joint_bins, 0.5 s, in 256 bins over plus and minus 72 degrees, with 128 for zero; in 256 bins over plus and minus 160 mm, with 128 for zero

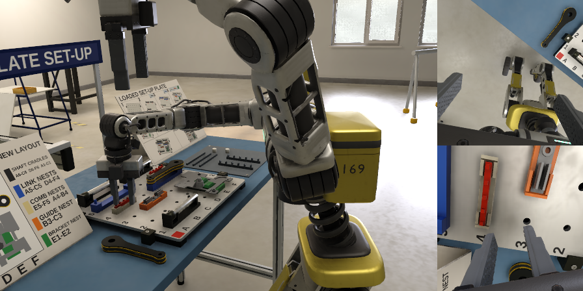R joints 81 25 -77 87 -99 98 -30, 486 -95 935, 0 0 -100, -100 0 0, 33. L joints -14 147 52 80 -34 114 -143, 334 226 1313, 0 0 -100, 0 -100 0, 110. Torso joints 389. Base. Camera 150 864 1403, 7 -95 -31, -100 -6 -4

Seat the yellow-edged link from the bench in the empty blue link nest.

130 110 123 127 129 127 83 76 128 128 128 128 128 128 128 255 128 128 128 128
